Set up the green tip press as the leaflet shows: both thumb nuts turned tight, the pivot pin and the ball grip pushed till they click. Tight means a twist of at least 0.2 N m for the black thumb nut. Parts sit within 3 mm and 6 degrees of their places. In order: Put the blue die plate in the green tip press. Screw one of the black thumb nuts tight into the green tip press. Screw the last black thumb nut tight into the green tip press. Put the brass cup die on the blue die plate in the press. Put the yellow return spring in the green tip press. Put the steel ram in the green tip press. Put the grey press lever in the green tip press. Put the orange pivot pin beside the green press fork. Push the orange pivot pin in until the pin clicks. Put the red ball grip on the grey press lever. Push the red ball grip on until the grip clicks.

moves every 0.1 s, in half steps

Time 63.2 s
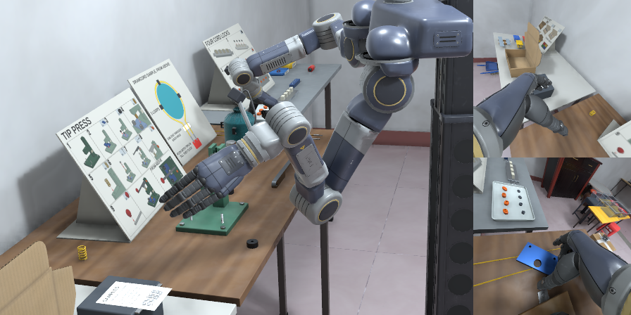C519 R509666802486597519583501555063t515494624i515599626m506543574r490540566l479539560e566591783 L466625563431561539549500587096t515512623i521394624m504394625r487393622l472396602e534654611

Le534520456
Le532516459
hold
hold
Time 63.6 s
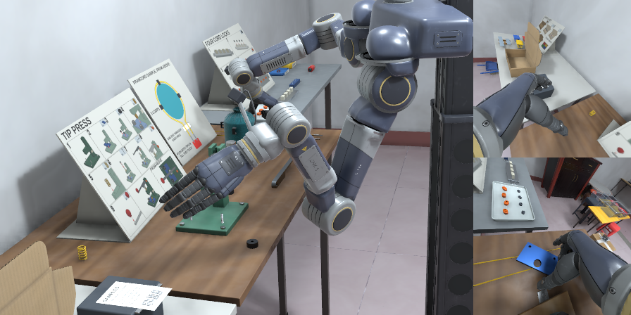C519 R510666802486597520583501555063t515494624i515599626m506543574r490540566l479539560e566591783 L466625563431561539549500587096t515512623i521394624m504394625r487393622l472396602e540658603

hold
R508496494500502500500
R515496489
R511508493502502501500
R502522501
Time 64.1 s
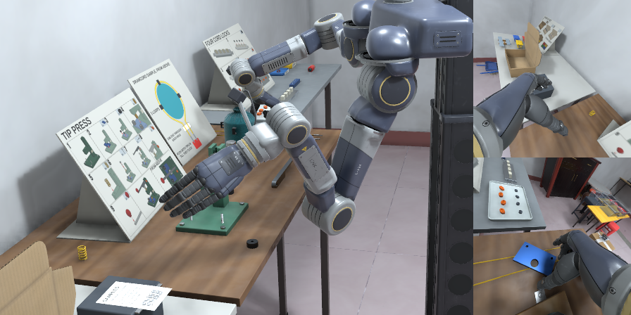C519 R511666801486597520584501554063t515494624i515599626m506543574r490540566l479539560e567591783 L466625563431561539549500587096t515512623i521394624m504394625r487393622l472396602e540658604

R498528506
R498526506
R499520502
R499512502
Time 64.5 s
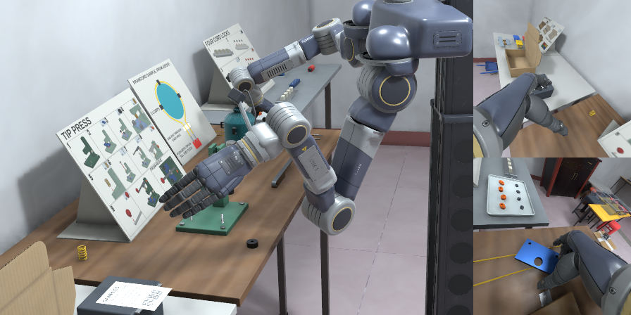C519 R510672802486597520584501554063t515494624i515599626m506543574r490540566l479539560e565595783 L466625563431561539549500587096t515512623i521394624m504394625r487393622l472396602e540658604

hold
R501500498
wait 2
Rt500505500i500497500
hold
Rt500505500i500497500
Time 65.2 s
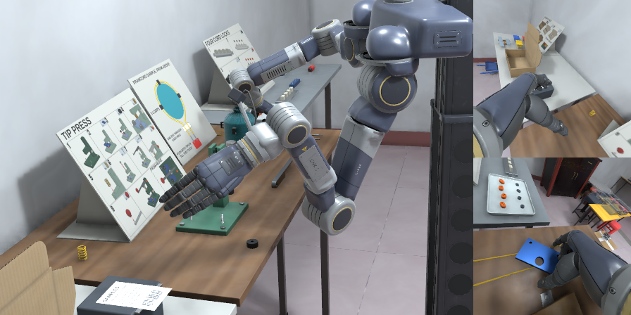C519 R510673802486597520584501554057t515498625i515596626m506543574r490540566l479539560e565596783 L466625563431561539549500587096t515512623i521394624m504394625r487393622l472396602e540658604

Rt500504500i500497500
Rt500505500i500497500
Ri500497500
Rt500504500i500497500
Rt500504500i500497500
Rt500504500
Rt500504500i500497500
Rt500504500
Rt500504500i500497500
Rt500504500i500497500
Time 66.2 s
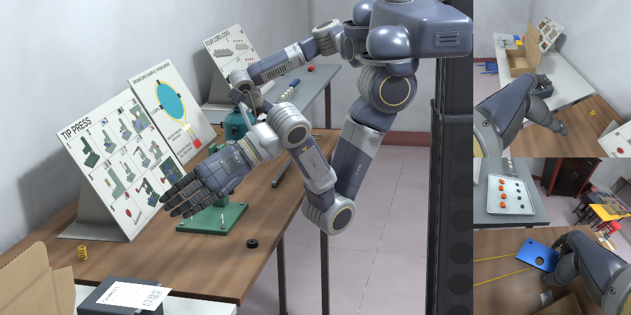C519 R510673802486597520584501554040t515510625i515587626m506543574r490540566l479539560e565596783 L466625563431561539549500587096t515512623i521394624m504394625r487393622l472396602e540658604

Rt500503500
Rt500503500i500497500
Rt500503500
Rt500503500i500497500
Rt500503500i500502500
Rt500503500
Rt500503500
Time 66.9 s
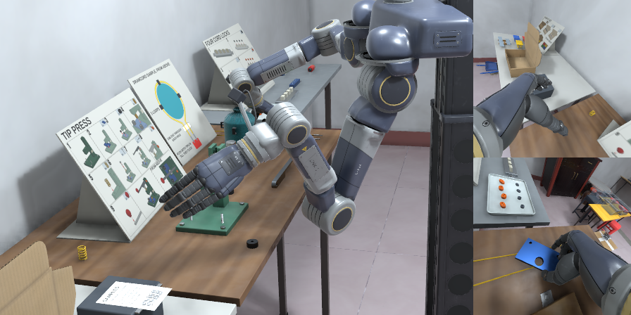C519 R510673802486597520584501554034t515517625i515587626m506543574r490540566l479539560e565596783 L466625563431561539549500587096t515512623i521394624m504394625r487393622l472396602e540658604

Rt500503500i500502500
Rt500503500
Rt500503500i500502500
Ri500496500l500500499
Rt500505499i500493500m500500498r500500498l500500498
Rt500505499m500500497r500500497l500500497
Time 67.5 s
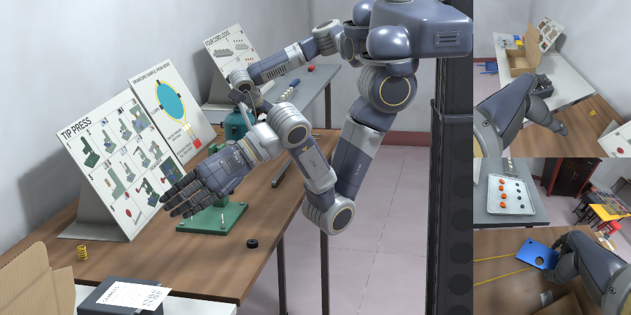C519 R510673802486597520584501554031t515519624i515586626m506543574r490540565l479539559e565596783 L466625563431561539549500587096t515512623i521394624m504394625r487393622l472396602e540658604

Rt500506499i500494500
Rt500505499i500494499m500500498r500501498l500501498
Rt500505500m500500498
Ri500494500r500501499
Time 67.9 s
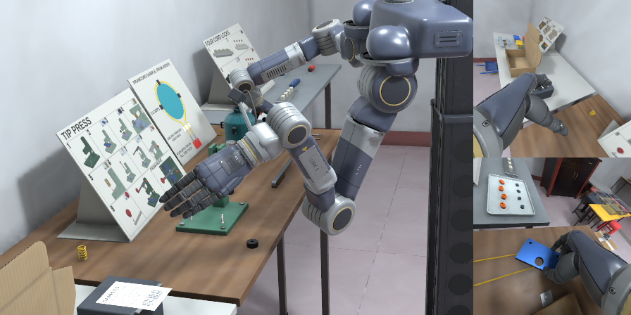C519 R510673802486597520584501554024t516523624i515581625m506543570r490541562l478540556e565595783 L466625563431561539549500587096t515512623i521394624m504394625r487393622l472396602e540658604

Rt500506499i500495500r500500499l501500499
Rt500507499i500495500m500501499r500500498
Rt500508498i500494499m500501498l501500498
Rt500509498i500492499r500501498
Rt501510497i501491499m500500498
Rt501511497i501490499l500501499
Rt501512497i501489499m500500498r500501499l500501499
Rt501514497i501488499r500501498l500501499
Rt501515497i501486499m500500498l500500499
hold
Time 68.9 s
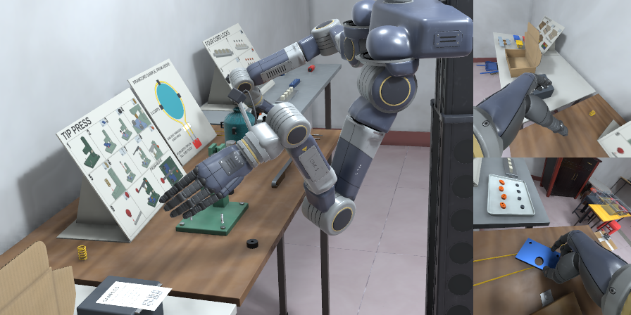C519 R510673802486597521584500554023t516524624i515580626m506544565r490542558l478541553e565595783 L466625563431561539549500587096t515512623i521394624m504394625r487393622l472396602e540658604

Rt501517496i501484498m500501498r500500499l500500499
Rt501518495i501483497r500501498l500501499
Rt501514496i501486498m501500500r500500499l500500499
Rt500499500i500497500m500499504r500498502l501499502
Rt500482501i500510500m500498508r500499504l500499503
Rt499476500i499515500m500499509r500498508l501498506
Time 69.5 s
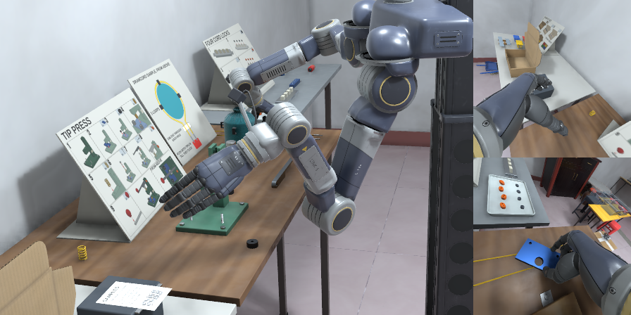C519 R510673802486597521584500554025t516521624i515579626m506544568r490541559l478540554e565595783 L466625563431561539549500587096t515512623i521394624m504394625r487393622l472396602e540658604

Rt499476499i499518499m500500506
Rt500488499i500511499l501499504
Rt500496500i500502500m500500501r500500502l500500502
hold
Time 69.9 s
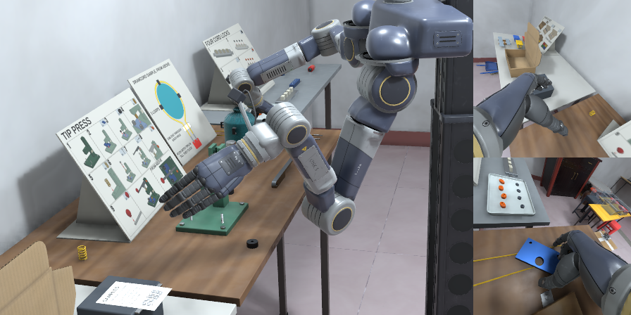C519 R510673802486597520584501554056t515498624i515596625m506543574r490540566l479539559e565596783 L466625563431561539549500587096t515512623i521394624m504394625r487393622l472396602e540658604

Rt500501500i500498500
R503496500
hold
R503498503
R503498503
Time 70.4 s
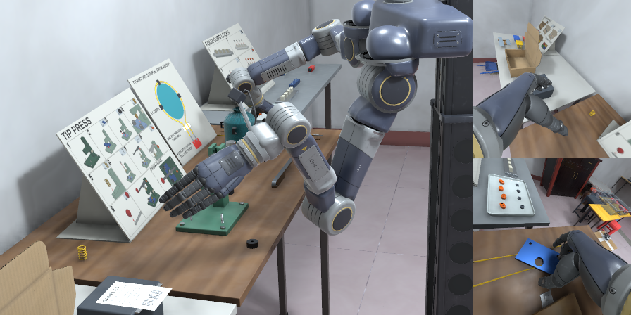C519 R510673803486597520584501554054t515499624i515594625m506543574r490540566l479539559e565595783 L466625563431561539549500587096t515512623i521394624m504394625r487393622l472396602e540658604

R504498501e497492500
R504498501 Le504502495
hold
R504498501498500499500
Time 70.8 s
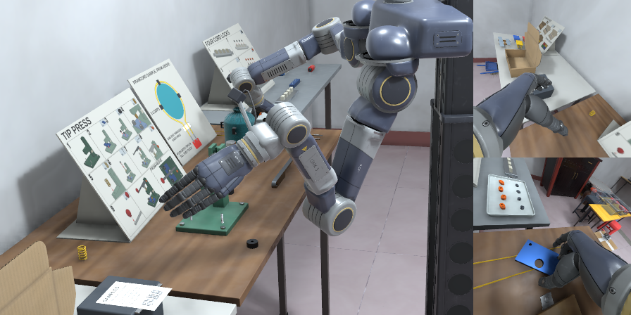C519 R511673803486597520584501554054t515499624i515594625m506543574r490540566l479539559e565594783 L466625563431561539549500587096t515512623i521394624m504394625r487393622l472396602e541658603

R503498500
R501502498
R501508498
R503512500
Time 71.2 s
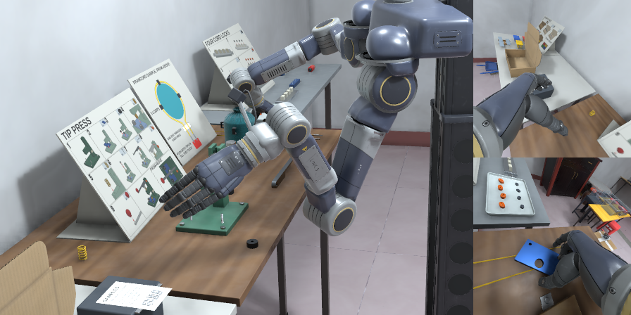C519 R511674803487597519584501554054t515499624i515594625m506543574r490540566l479539559e565595783 L466625563431561539549500587096t515512623i521394624m504394625r487393622l472396602e541658603

R501512498
R501508498
hold
R501504498499500502500
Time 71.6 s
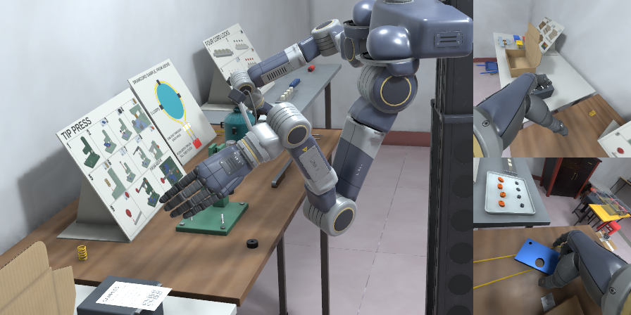C519 R511675803487597520584500554055t515499624i515595625m506543574r490540566l479539559e565596783 L466625563431561539549500587096t515512623i521394624m504394625r487393622l472396602e541658603

Ri500499500
Ri500498501
Rt500506500i500492500
Ri500493500
Rt500506500i500494500
Rt500506500i500492500
Rt499506501i500492501
Rt499506501
Rt499506500i500492500
R501506498t500504500i500494500
Ri500494500
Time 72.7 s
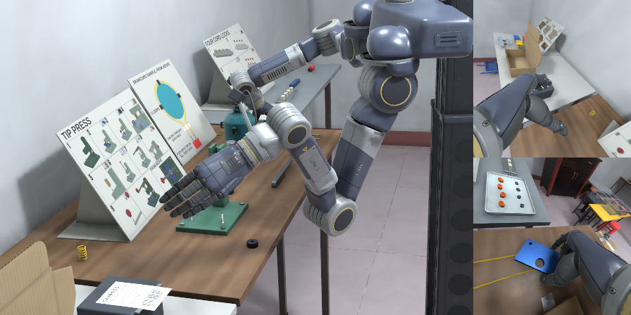C519 R511675803487597520584501554043t515507624i515586625m506543574r490540566l479539559e565596783 L466625563431561539549500587096t515512623i521394624m504394625r487393622l472396602e541658603

Rt500504500i500493501
hold
Ri500494500
Rt500498500i500496500
hold
Ri500495500
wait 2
Ri500495500
hold
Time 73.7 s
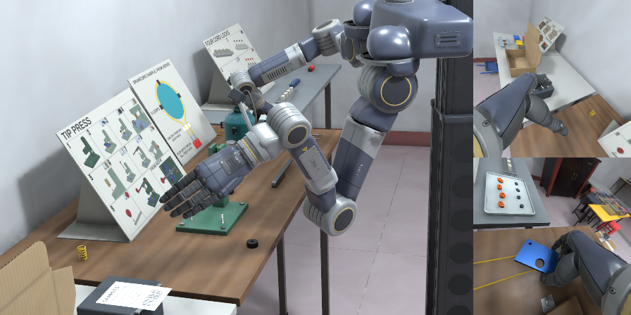C519 R511675803487597520584500554041t516508624i515583625m506543574r490540566l479539559e565596783 L466625563431561539549500587096t515512623i521394624m504394625r487393622l472396602e541658603

hold
Rt499504500
Rt500512499i501487499m500500498r500500498l500500498
Rt501521498i502479497m500500497r500500497l501500497
Rt501522498i502478497m500500497
Rt501522497i502476496m500500497r500500497l501501497
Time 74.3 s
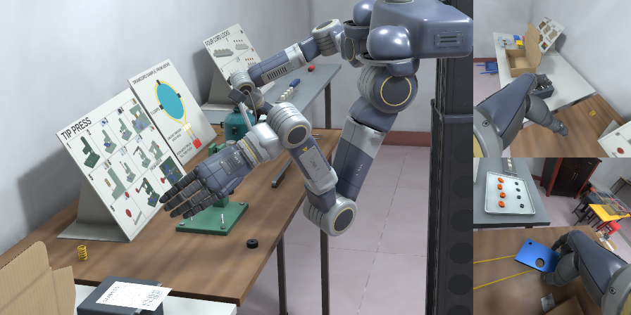C519 R511675803487597520584500554035t516512624i515580625m507543571r490540563l479539557e565596783 L466625563431561539549500587096t515512623i521394624m504394625r487393622l472396602e541658603

Rt501522497m500500497r500500497
Rm500500497l500500498
Rm500500497r500500497l500500498
hold
R501506496503500505500m500500497r500501497l500501498
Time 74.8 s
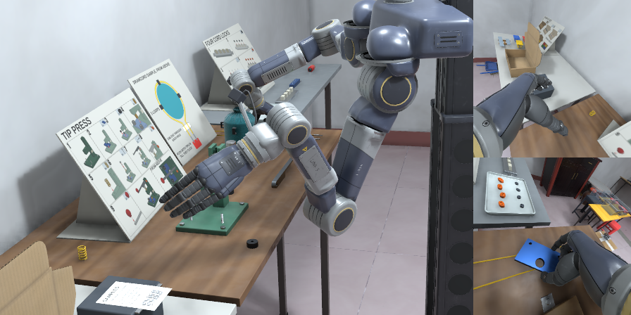C519 R511675803487597520584501554035t515512624i515580625m507543567r491540559l479540553e565596783 L466625563431561539549500587096t515512623i521394624m504394625r487393622l472396602e541658603

R502504494514500511500
R502498494520500514500
R502492494517500514500m500501498r499501499l500501499
R503484497512500510500
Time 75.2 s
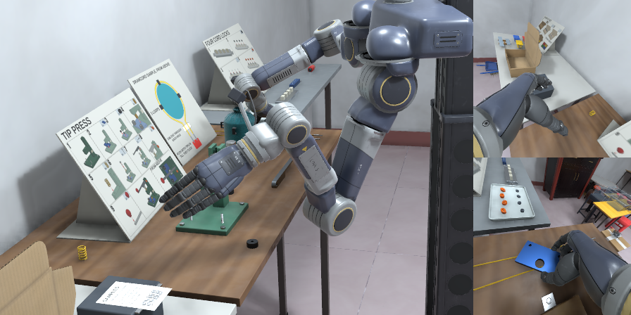C519 R511674803479593531584501554035t515512625i515580625m507544565r490541557l479541552e567596783 L466625563431561539549500587096t515512623i521394624m504394625r487393622l472396602e541658603

R504474498
R504472498m500501499r500501499
R501474498e497484500
R501482498e493486499
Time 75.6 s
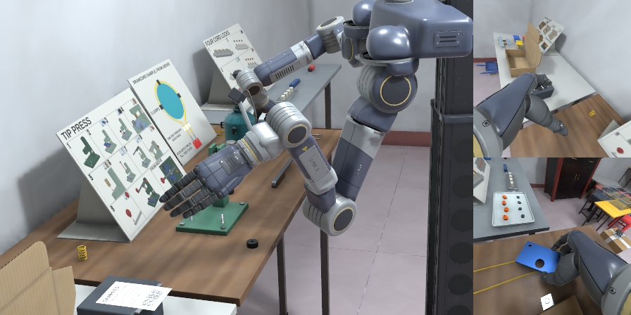C519 R511669803477591533584501554036t515512625i515580625m507545563r490542556l478541551e568593784 L466625563431561539549500587096t515512623i521394624m504394625r487393622l472396602e541658603

R501490498
hold
hold
R503482500
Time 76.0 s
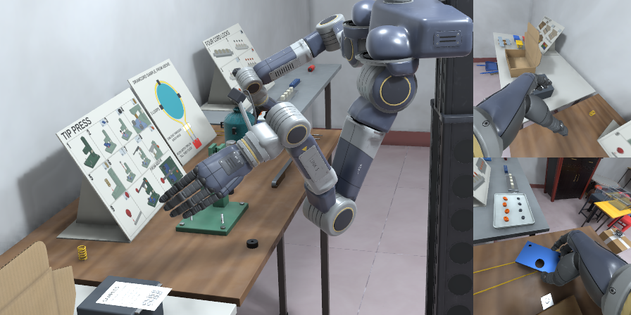C519 R511668803477591533584501554036t515512625i515580625m507545563r490542556l478541551e568592784 L466625563431561539549500587096t515512623i521394624m504394625r487393622l472396602e541658603

R503464500
R501446498
R501432498e510460500
R503426497e508456499
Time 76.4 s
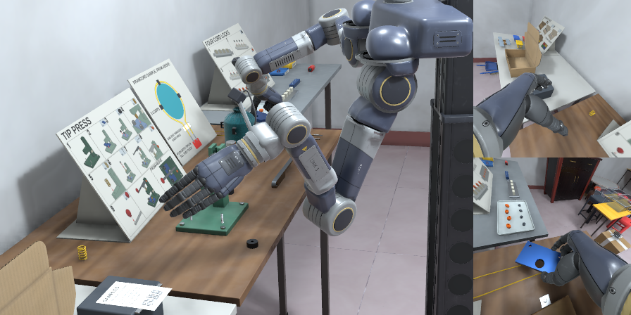C519 R511658803477591533584502554036t515512625i515580625m507545563r490542556l478541551e571586784 L466625563431561539549500587096t515512623i521394624m504394625r487393622l472396602e541658603

R502426494500498500500e510458498
R499424486500494500500e508460496
R496424473500490500500e507460495
R491432451500480500500e501460493
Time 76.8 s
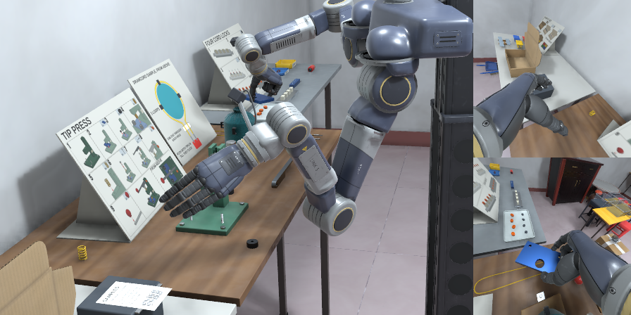C519 R510641800476592532582502558036t515512625i515580625m507545563r490542556l478541551e573577783 L466625563431561539549500587096t515512623i521394624m504394625r487393622l472396602e541658603

R485448430500472500500e499468494
R482464415500466500500e490492497
R482478409500464500500
R482486409502462501500
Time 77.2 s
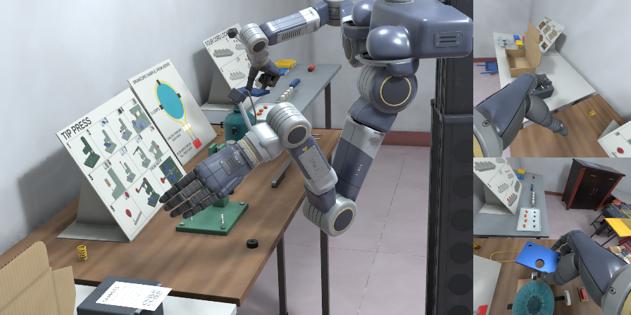C519 R506633782469592525565502576036t515512625i515580625m507545563r490542556l478541551e571573782 L466625563431561539549500587096t515512623i521394624m504394625r487393622l472396602e541658603

R479486410500462503500
R480484408500462500500
R482484409500462500500e458516494
R482486409500464500500
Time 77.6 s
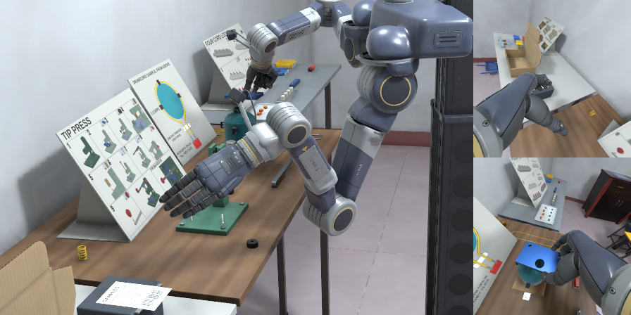C519 R501630762462591515540501591036t515512625i515580625m507545563r490542556l478541551e564575781 L466625563431561539549500587096t515512623i521394624m504394625r487393622l472396602e541658603

R480486411499464502500e449518489
R479486410499462502500
R480486411500462500500e443514481
R482484409500462500500
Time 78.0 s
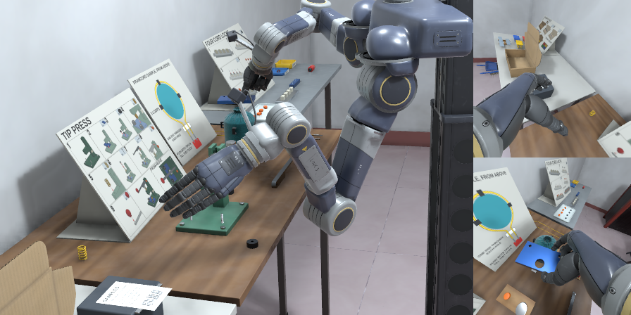C519 R496627742459591504513502599036t515512625i515580625m507545563r490542556l478541551e552578778 L466625563431561539549500587096t515512623i521394624m504394625r487393622l472396602e541658603

R479484410500462500500
R479486410500462500500
R480486411499464502500e447490464
R480484411499464502500e451482462
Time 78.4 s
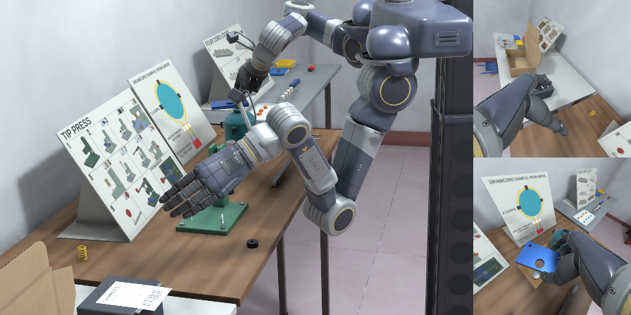C519 R491624722460591492485502599036t515512625i515580625m507545563r490542556l478541551e539577771 L466625563431561539549500587096t515512623i521394624m504394625r487393622l472396602e541658603

R479484410499462502500e456472459
R479486410499462502500e459478458
R480486411500462500500e464476459
R480484411500462500500e466478459
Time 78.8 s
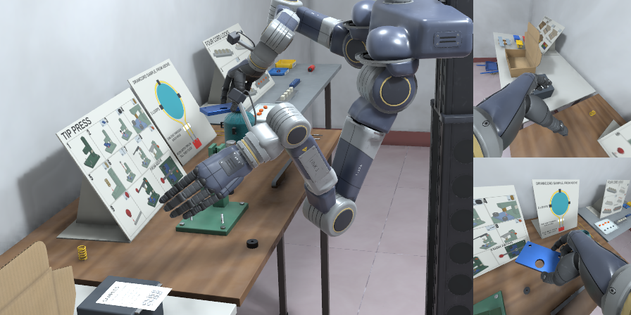C519 R485622701464591481457502590036t515512625i515580625m507545563r490542556l478541551e529571761 L466625563431561539549500587096t515512623i521394624m504394625r487393622l472396602e541658603

R480484411499462502500e468486458
R477484411499462502500e468496460
R477486411499462502500e469500459
R479486410499462502500e471502460
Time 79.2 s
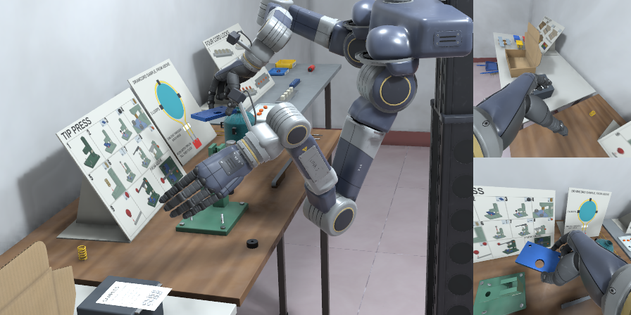C519 R481619683470591473436502577036t515512625i515580625m507545563r490542556l478541551e522569752 L466625563431561539549500587096t515512623i521394624m504394625r487393622l472396602e541658603

R481484417499466502500e471516463
R490490450499478502500e481522479
R499496486
hold
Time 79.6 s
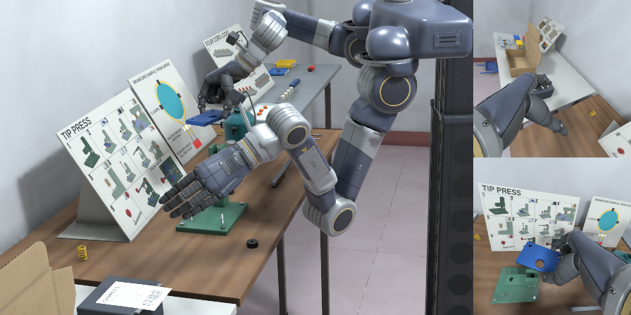C519 R477617669476591467421501562036t515512625i515580625m507545563r490542556l478541551e517572746 L466626562431561539549500587096t515512623i521394624m504394625r487393622l472396602e541658603

hold
hold
hold
R502500501
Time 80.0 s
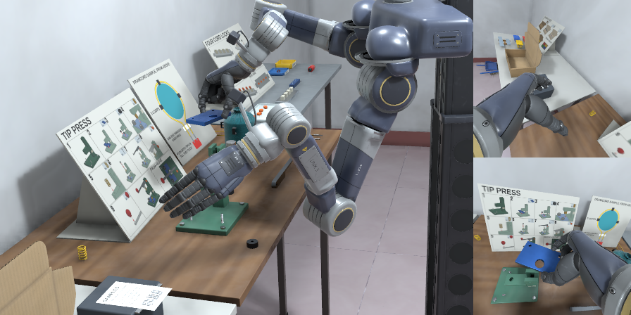C519 R477617669475591467421501562036t515512625i515580625m507545563r490542556l478541551e517572747 L466625563431561539549500587096t515512623i521394624m504394625r487393622l472396602e541658603

R502500504
hold
hold
hold
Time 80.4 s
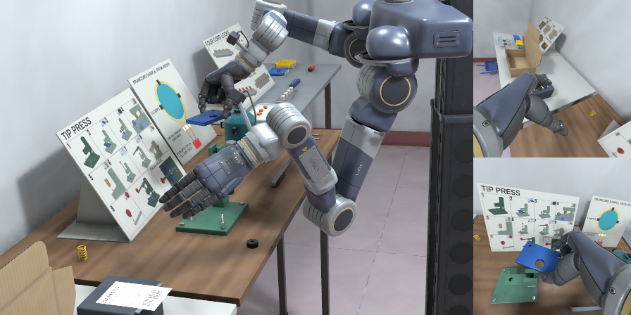C519 R477617669475591467421501562036t515512625i515580625m507545563r490542556l478541551e518572747 L466625563431561539549500587096t515512623i521394624m504394625r487393622l472396602e541658603

R492492462500484500500
R481486422500468500500e478504461
R478484407500464500500e476502454
R477484408499462502500e479506454
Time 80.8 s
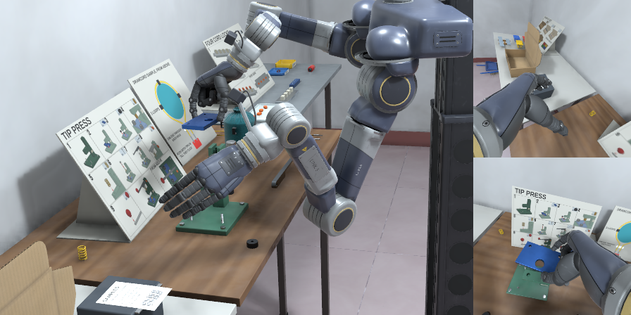C519 R473615653484591462410502543036t515512625i515580625m507545563r490542556l478541551e514573740 L466626563431561539549500587096t515512623i521394624m504394625r487393622l472396602e541658603

R477486411499462502500e480508455
R479488415499462502500e481510453
R482494425499462502500e485514464
R481502438499462502500
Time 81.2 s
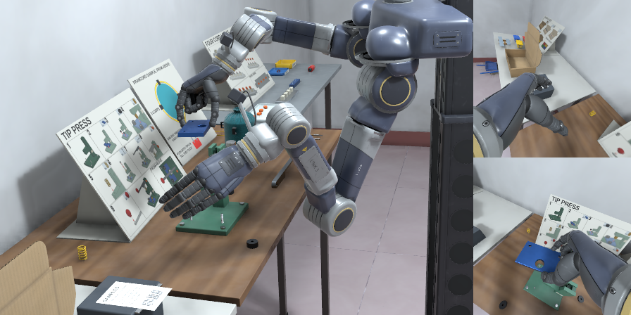C519 R469614635495591459401502515036t515512625i515580625m507545563r490542556l478541551e510575730 L466625563431561539549500587096t515512623i521394624m504394625r487393622l472396602e541658603

R484510453499462502500
R488518464499462502500
R489524473499464502500
R489530478499464502500
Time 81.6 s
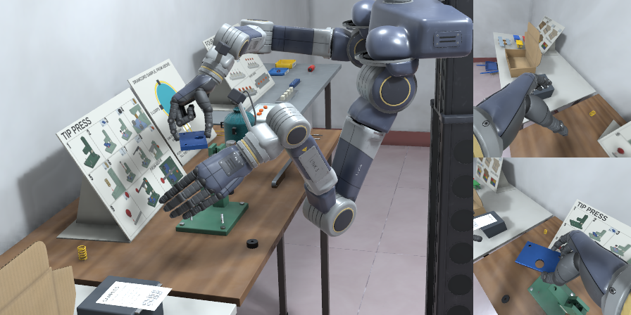C519 R466619627507591460401501487036t515512625i515580625m507545563r490542556l478541551e508582728 L466625563431561539549500587096t515512623i521394624m504394625r487393622l472396602e541658603

R492534485499462502500e499536507
R492536491499462502500t502523496r500501499l500500499
R493538496499464502500
R494540498499462502500
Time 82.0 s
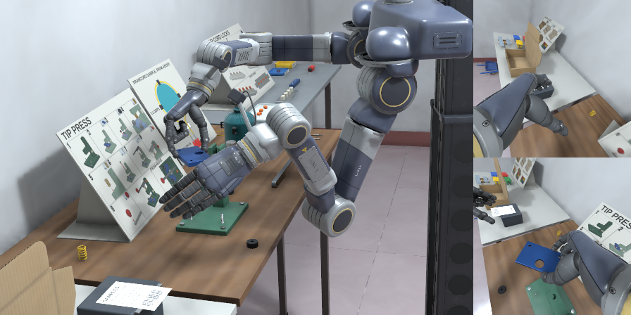C519 R464628625518591463409501459036t515512624i515580625m507545563r490543556l478542551e508590728 L466625563431561539549500587096t515512623i521394624m504394625r487393622l472396602e540658603

R494542501499462502500
R494544501500462500500
R496544499500462500500
R496544499499464502500e501536477
